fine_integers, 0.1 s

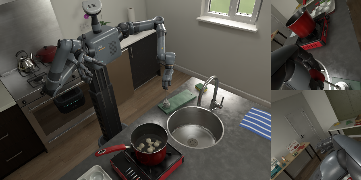R 511 -382 1584, 89 25 -37, 29 -96 5, 96, tips 17 -13 122, 29 106 123, 6 107 125, -18 107 121. L 531 157 1141, 0 1 -100, -42 91 1, 18, tips 16 -29 123, 25 -63 124, 6 -63 124, -14 -42 57. Base. Camera 1239 -838 2100, -57 54 -62, 75 66 -11
51110,-38212,158418,-24740,-4048,-16819,9600,1683,-1273,12193,2906,10596,12349,560,10700,12461,-1797,10679,12108,53084,15736,114135,-6704,30666,216,1781,1602,-2875,12313,2501,-6342,12411,560,-6270,12401,-1350,-4227,5674,0,0,0

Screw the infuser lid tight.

51169,-38173,158420,-24741,-4056,-16816,9600,1682,-1267,12195,2905,10593,12350,560,10697,12462,-1797,10676,12109,52997,15694,114030,-1646,31454,178,302,1970,-5889,11157,2404,-4873,11920,560,-4758,11755,-1334,-4183,5710,-8,1,0
